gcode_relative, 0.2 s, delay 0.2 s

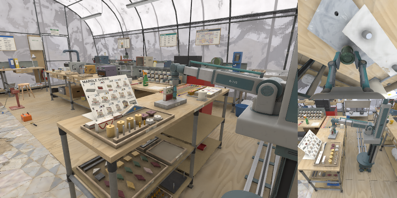R 701 -61 960, 0 0 -100, 65 -76 0, 37. Base. Camera -16 1086 1294, 64 -72 -27, -75 -66 0

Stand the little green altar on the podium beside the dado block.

G91 G1 X0.0 Y0.0 Z-4.8 A0.0 B0.0 C0.0 S28.7
